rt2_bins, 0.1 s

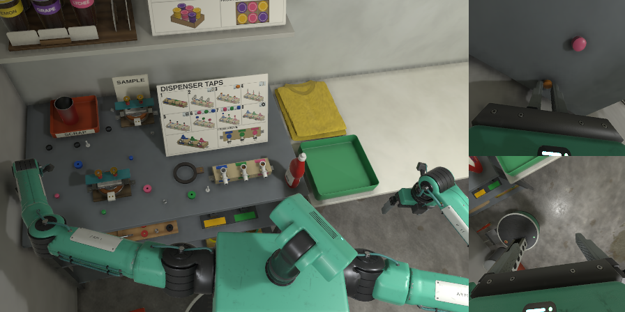R 308 -462 341, 0 0 -100, 0 -100 0, 110. L 425 862 20, -18 18 -97, -73 -69 0, 17. Base. Camera -196 209 1453, 52 -8 -85, 0 -100 10

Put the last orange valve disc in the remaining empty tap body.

0 128 128 128 128 128 128 0 128 125 140 128 128 128 222 128 128 128
